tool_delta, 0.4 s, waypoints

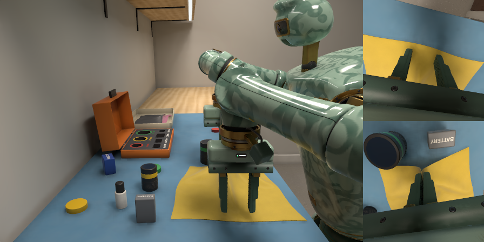R 107 253 670, 0 100 -1, 100 0 -5, 3. L 98 279 457, 0 100 -1, -100 0 5, 41. Base. Camera 1087, -1 24 97, 100 3 0

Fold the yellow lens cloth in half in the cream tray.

R500500495500500500497 L500500500 B500500500
